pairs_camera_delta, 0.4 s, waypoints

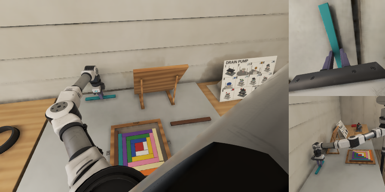R -319 1 868, 1 68 73, -14 -72 68, 21. Base. Camera 657, 0 -68 -73

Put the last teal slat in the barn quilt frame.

position x=+2 y=-10 z=-14 grip=-9 | base forward=+0 left=+0 turn_left=+0.0
